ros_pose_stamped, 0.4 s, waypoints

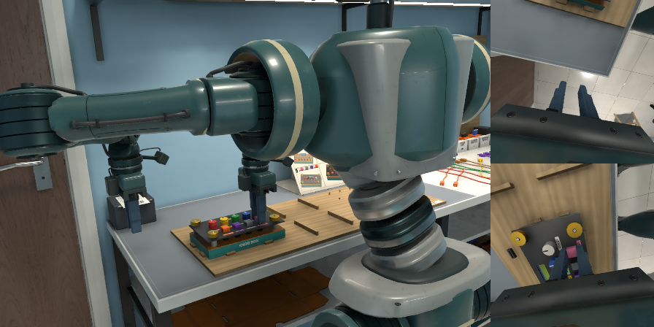R 354 65 74, 0 0 -100, -100 0 0, 17. L 361 372 124, 0 0 -100, -100 1 0, 24. Base. Camera -488 539 448, 86 -45 -24, -48 -88 -6
right_pose: {position: {x: 0.3538, y: 0.0646, z: 0.0740}, orientation: {x: 0.706, y: -0.708, z: 0.001, w: 0.001}}
right_gripper: {position: 0.0175}
left_pose: {position: {x: 0.3606, y: 0.3720, z: 0.1242}, orientation: {x: 0.705, y: -0.709, z: 0.001, w: 0.001}}
left_gripper: {position: 0.0242}
base: {forward: 0.0000, left: 0.0000, turn_left: 0.000}

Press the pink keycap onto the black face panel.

right_pose: {position: {x: 0.3538, y: 0.0647, z: 0.0635}, orientation: {x: 0.706, y: -0.708, z: 0.002, w: 0.001}}
right_gripper: {position: 0.0000}
left_pose: {position: {x: 0.3607, y: 0.3720, z: 0.1242}, orientation: {x: 0.705, y: -0.709, z: 0.000, w: 0.001}}
left_gripper: {position: 0.0236}
base: {forward: -0.0001, left: 0.0000, turn_left: 0.000}
